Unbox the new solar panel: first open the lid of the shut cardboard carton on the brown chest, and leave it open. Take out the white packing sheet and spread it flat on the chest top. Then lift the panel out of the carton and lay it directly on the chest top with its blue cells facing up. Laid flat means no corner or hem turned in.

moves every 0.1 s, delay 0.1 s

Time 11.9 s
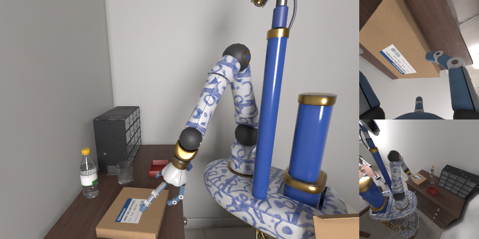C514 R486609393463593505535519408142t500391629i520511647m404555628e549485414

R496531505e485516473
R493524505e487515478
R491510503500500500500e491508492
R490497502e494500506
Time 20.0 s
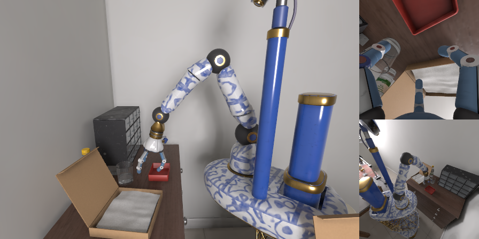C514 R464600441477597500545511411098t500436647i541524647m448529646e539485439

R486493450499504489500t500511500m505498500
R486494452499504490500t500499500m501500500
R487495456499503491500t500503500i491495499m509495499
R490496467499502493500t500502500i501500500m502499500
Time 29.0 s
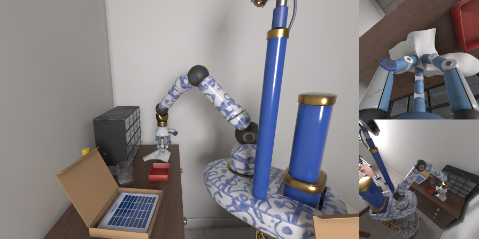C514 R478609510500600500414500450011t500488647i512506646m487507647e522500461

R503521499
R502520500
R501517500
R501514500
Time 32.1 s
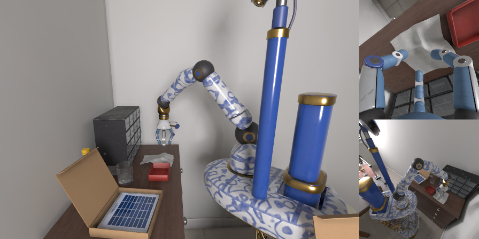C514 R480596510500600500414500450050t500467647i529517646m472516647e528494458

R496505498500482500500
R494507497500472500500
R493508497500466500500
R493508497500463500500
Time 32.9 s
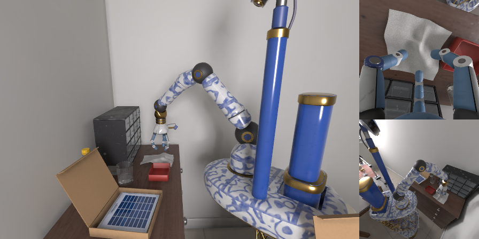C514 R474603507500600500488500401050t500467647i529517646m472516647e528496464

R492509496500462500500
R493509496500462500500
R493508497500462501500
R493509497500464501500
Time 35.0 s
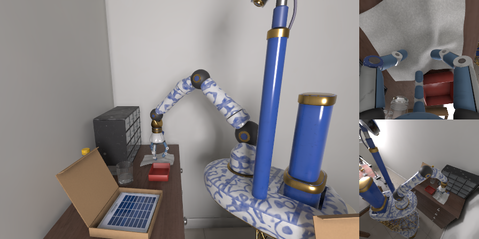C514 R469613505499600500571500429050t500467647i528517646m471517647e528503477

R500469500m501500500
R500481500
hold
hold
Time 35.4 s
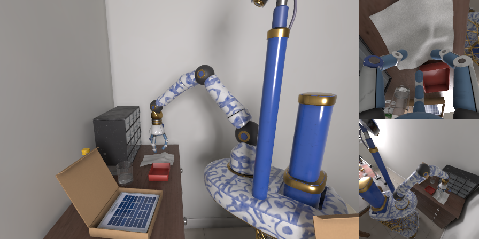C514 R469602505500600500571500429050t500467647i528517646m471517647e532498475

hold
R500493488501498501500t500497500i503501500m497501500
R500485475503495502500t500492500i507504500m492504500
R501479460504492503500t500487500i512507500m488507500
R503478451504490504500t500484500i514508500m486508500
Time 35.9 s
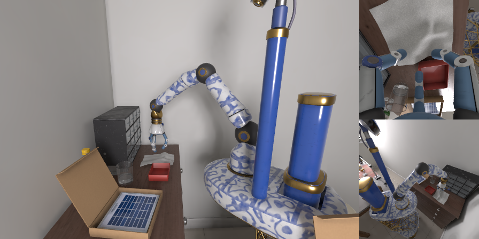C514 R469599498497600502574503433061t500461647i533519646m467519647e536492468

R507481444503488505500t500483500i516509500m485509500
R512486440503487504500t500483500i516509500m484509500
R513490438502487504500t500483500i516509500m484509500
R511492438502487503500t500482500i516509500m484509500
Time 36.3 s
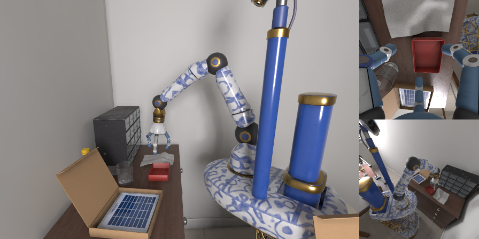C514 R473592477491599506583511445098t500442647i549528647m451528647e544484458

R506495438501487502500t500482500i516509500m484509500
R499498438500488501500t500489500i512507499m488507499
R490502440499489499500t500494499
R484505443499491498500t500497500
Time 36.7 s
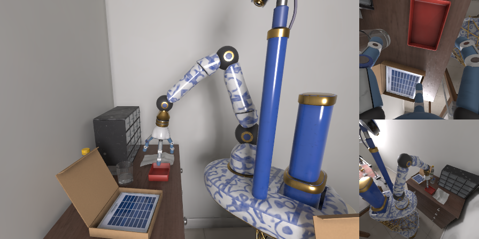C514 R475590448485599506592516463142t500420647i570540646m430541647e549481447

R480507444499492498500t500499500
R479507444499492497500e470512489
R478507445498492497500e469515487
R478507445498492497500
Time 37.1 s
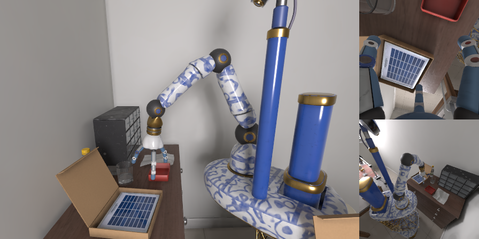C514 R469592427488599505596512473142t500418647i571541646m429541647e540484444

R480507448498493498500
R481506451499493498500
R485505462499494499500
R490504475
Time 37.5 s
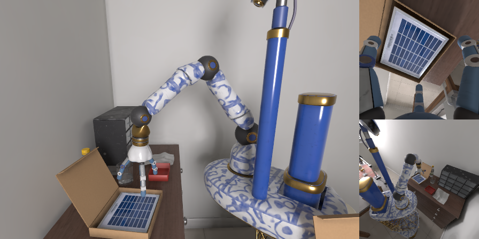C514 R461595405493600502598508484142t500418647i571541646m429541647e527492437

R495501488499498500500
hold
R500500500
hold
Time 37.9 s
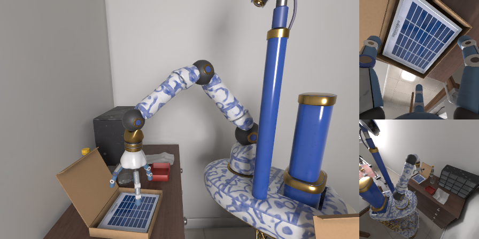C514 R459596397493600501599507487142t500418647i571541646m429541647e523495435

R501502500
R502513500499501497500
R504527499499501494500
R505537499499500492500
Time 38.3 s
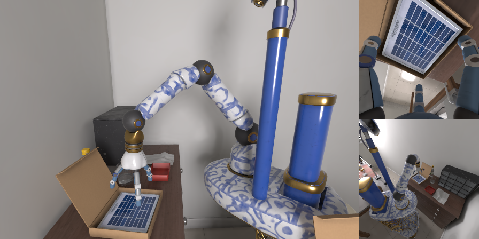C514 R459600397496600500599504486142t500418647i571541646m429541647e520498435

R506540499499500492500
R504534500499500495500
R500525500
R495513501
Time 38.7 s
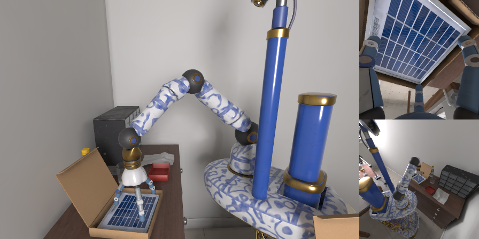C514 R461614397505600500599495487142t500418647i571541646m429541647e514505435

R490505502
R488501503
R488501502
R488501502t500499499
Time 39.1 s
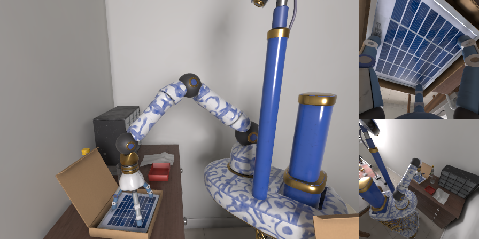C514 R457617397504600500599496487142t500419647i571541646m429541647e510509434

R488500502
R492493502t500497499
R499486501t500497499
R515486498500500501500
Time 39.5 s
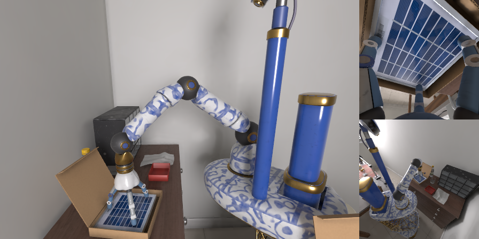C514 R454616398505600500599495487142t500419647i571541646m429541647e509510435

R529492495500500503500e521475496
R532495495501500503500t500501500
R526497496501500503500
R515499498
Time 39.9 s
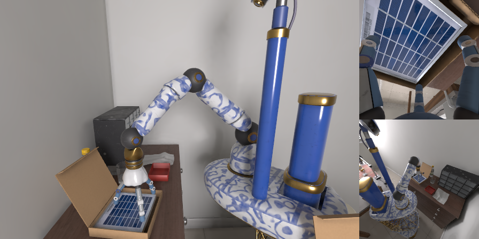C514 R463612397501600500599499487142t500417646i571541646m429541647e516502434

hold
hold
hold
Rt500503501i498499500m501499500
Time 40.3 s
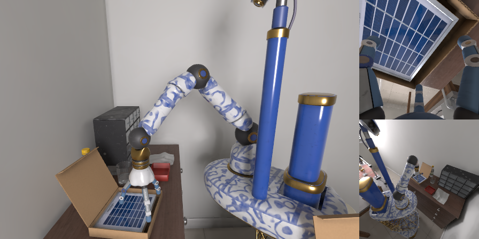C514 R467612396500600500599500487142t500418646i571541646m429541647e519499433

Rt500521506m501499499
Rt500522506i497499500m501499499
Rt500522505i497498500m503499500
Rt500523502i496498500m504498500
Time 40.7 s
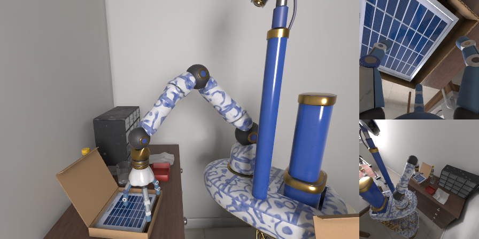C514 R467612396500600500599500487131t500438652i568539646m431540646e519499433

Rt500523501i496498500m505497501
Rt500523499i495497500m505497500
Rt500522497i495497500m505497500
Rt500523495i495497500m505497500
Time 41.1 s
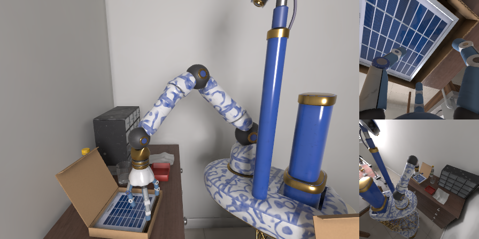C514 R467612396500600500599500487099t500471652i561535647m438536647e519499433

Rt500523492m504498500
Rt500523489
Rt500521488
R500501500t500514492
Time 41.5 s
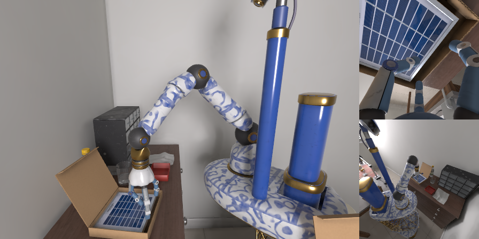C514 R467612396500600500599500487076t500497642i559534647m441534647e519499433

R500505499
R500509499500501500500
R502511500
R503509500
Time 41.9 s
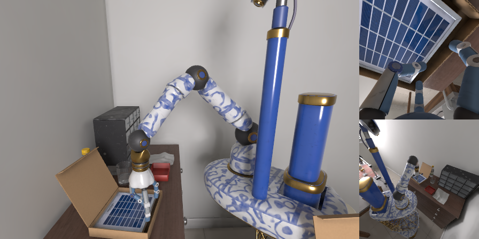C514 R467615396500600500599500486079t500507636i558534647m441534647e518500433

R503507500
R502506500
R501507500
R501508500
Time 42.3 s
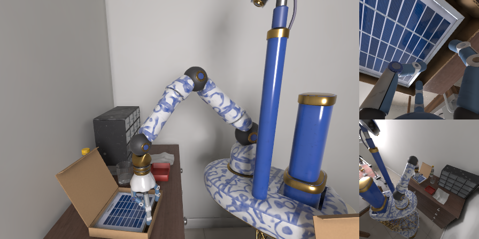C514 R468618396500600500599500486079t500507636i558533647m441534647e517501432

R500508500i499502500
R500507500i499503500m501500500
hold
Rt500496504i499503500
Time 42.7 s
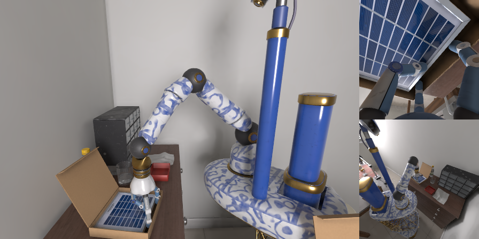C514 R467620396500600500599500486079t500509635i558534647m442534647e515503432

Rt500493506i500502500
Rt500492507i500501500
Rt500490507
Rt500489508i501500499
Rt500488508i493496500m509495500
Rt500487508i485492501m515491501
Rt500487509i485492501m515491501
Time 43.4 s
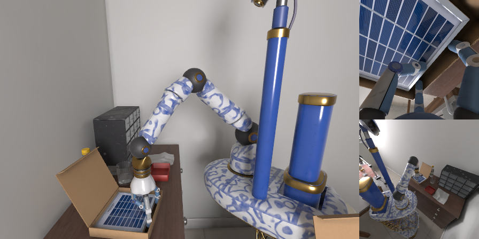C514 R468620396500600500599500486071t500507637i554531647m447531647e516503432

Ri485492500m515492500
Rt500490508i486491499m514491499
Rt500491508i487489499m513489499
Rt500497503i488487498m511486498
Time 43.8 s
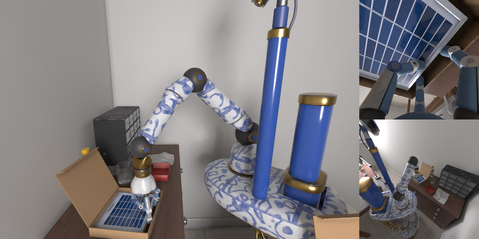C514 R468620396500600500599500486052t500505638i541526647m460527647e516503432

Rt500505495i490484497m510484497
R498506500t500505495i491482497m509484497
Rt500502497i492482496
hold
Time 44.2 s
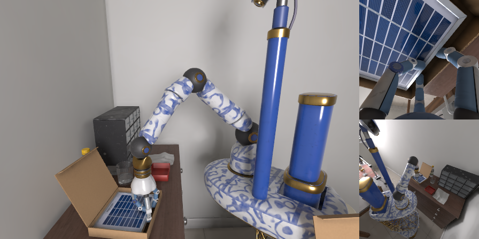C514 R468620396500600500599500486043t500504637i535522647m464522647e516503432

hold
Rt500506495
R497503500500500500500t500508494
Rt500510493
R497502501500500500500t500512492
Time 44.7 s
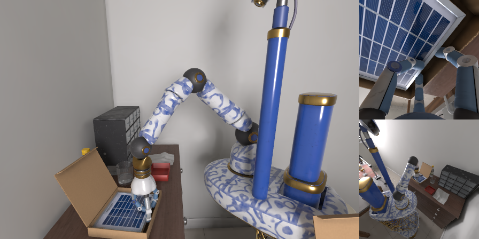C514 R468620396501600500599499486040t500503637i535520646m464521647e515503432

R498502501500500500500t500513490
R498502500500500499500t500515489
R499502500
R499502501499500499500
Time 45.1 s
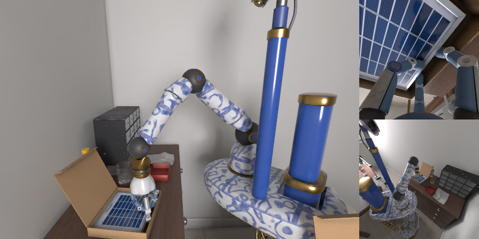C514 R468620396502600500599498486041t500504637i535520646m465521647e515504432

R499501501499500497500
R499501500499500495500
R499500500499499494500
R499498500499499494500
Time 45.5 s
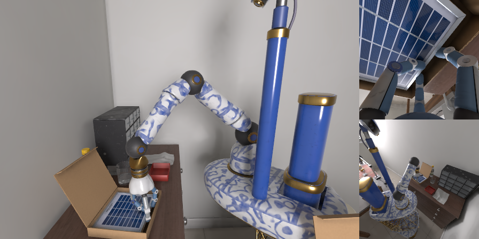C514 R468620396508600499599492485042t500505637i535521647m464522647e512506434

R499493500499500495500
R499488500499500496500
R499486501499500497500
R499486500499500497500
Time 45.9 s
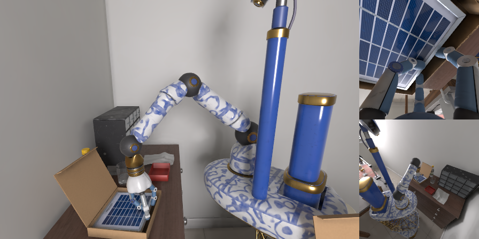C514 R467617396515599498598485486042t500504637i535521647m465522647e512507436

R500487500499500497500
R500489500500500497500
R500493501
hold
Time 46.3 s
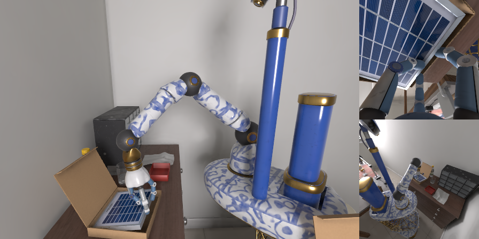C514 R467612396519598497597481486041t500504638i535520647m465522647e512507436

hold
hold
R506499499
R512497498500500499500
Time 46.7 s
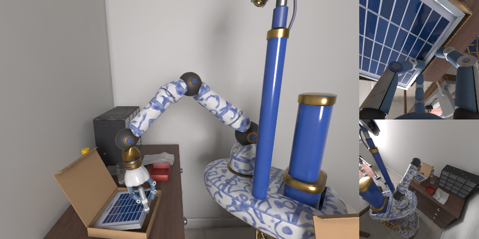C514 R468612396519598497597481486042t500504638i535520647m465522647e512506436

R517495497499500498500
R518495496499500498500
R519496497500500498500
R519496497500500498500
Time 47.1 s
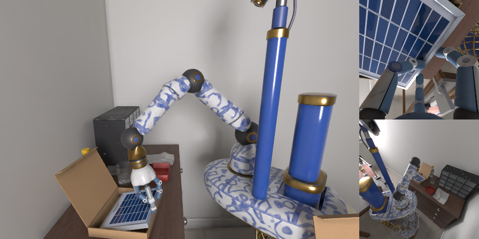C514 R474611395521598497597479486042t500505638i535520647m465522647e515503437

R519497497500500498500
R519498497
R519498496500500498500
R518498497
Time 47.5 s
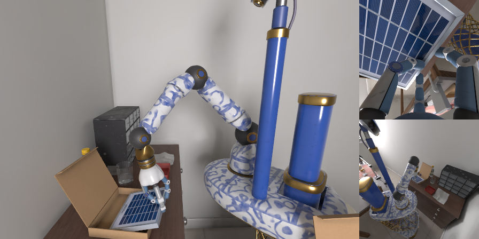C514 R483610394523597497596477486041t500503638i535520647m465522647e518500437

R513501498
R507504499
hold
Rt500504496
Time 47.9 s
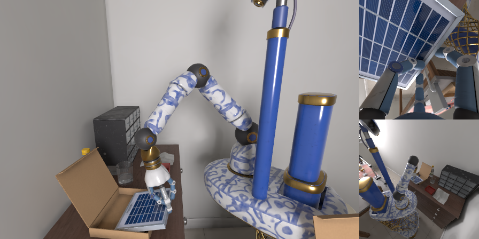C514 R487611393524597497596476486041t500504638i535520647m465522647e520498437

hold
hold
Rt500508494i510506500m490506500
Rt500512492i514509501m486509501
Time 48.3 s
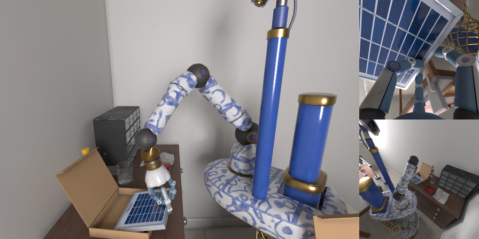C514 R487611393524597497596476486039t500502638i535518647m465520647e519498437

Rt500515489i514509500m486509500
Rt500513489i515508499m485508499
Rt500509492i516506498m484506498
R500500500t500500498
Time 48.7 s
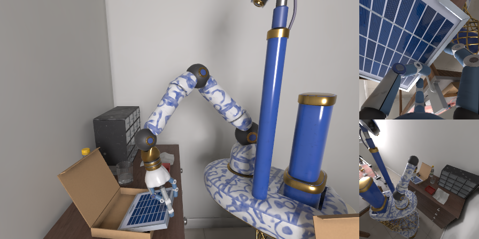C514 R487611393524597497596476486081t500518626i555531647m445533647e519499437

Rt500494502i502501500m498500500
Rt500493502i496499500m504498500
Rt500496501
Rt500499499
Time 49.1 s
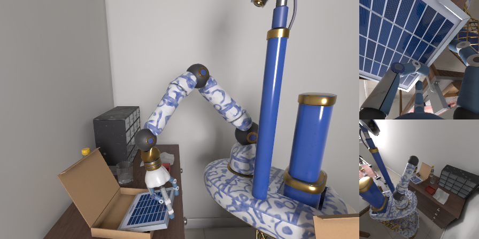C514 R487611393524597497596476486079t500512628i557532646m443533646e519499437

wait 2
R503494500t500468517i478488500m522487500
R507489500500500502500t500449520i482491500m517490500
R509490500501499506500t500452514i492496500m508496500
R509494499502499511500t500463505i507504500m493504500
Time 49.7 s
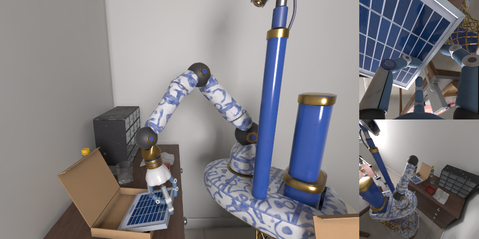C514 R488609393523597497596477486059t500484642i541524647m458524647e521497437

R508499499502499515500t500471500i512507500m488507500
R509500500503500518500t500481499
R509500501504500519500t500492499
R509501500504499519500
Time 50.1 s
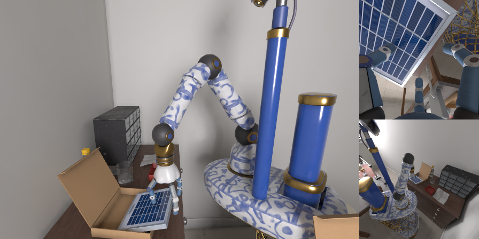C514 R491608393503600499599497486101t500441647i550529647m450529647e532489434

R509502500503499519500
R508503500503499520500
R504507501504500519500
R499511501503500518500
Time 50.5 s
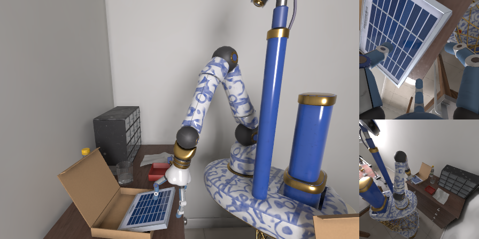C514 R494609394475597503596526488104t500440646i552530646m448530647e545483426

R495514501503500516500e509506464
R494514501502500513500e503509466
R492511501501500508500
R490510501501500504500
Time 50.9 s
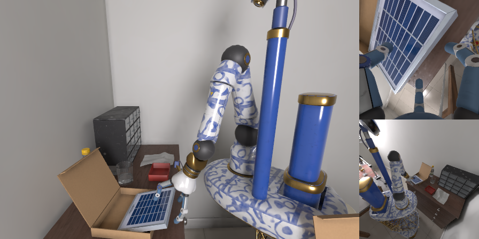C514 R492614394454589506588547489104t500440646i552530646m448530647e549485413

R489508502
R490506502
R494503501
R497501500
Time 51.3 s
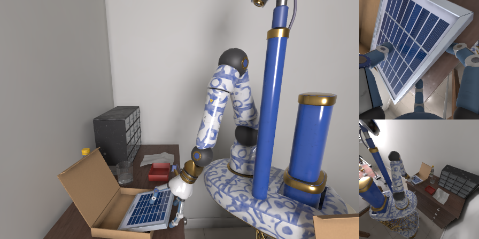C514 R488617394451587506586549490104t500440646i552530646m448530647e546488409

hold
hold
Rt500507500i497498500m502498500
Rt500509500i495497500m504497500
Rt500506500m504497500
